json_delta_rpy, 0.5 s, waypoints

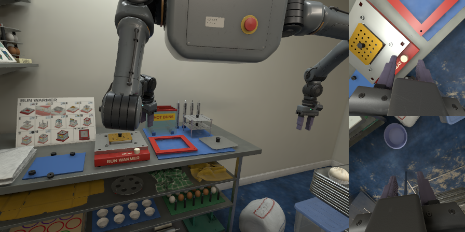R 295 -637 197, 0 1 -100, -5 -100 -1, 42. L 296 224 217, 34 0 -94, -67 -70 -25, 42. Base. Camera -614 198 482, 96 -12 -25, -11 -99 5

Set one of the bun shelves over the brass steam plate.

{"right": {"position": {"x": 0.0, "y": -0.1, "z": 0.1}}, "base": {"forward": -1.0, "left": -5.0, "turn_left": 3.7}}
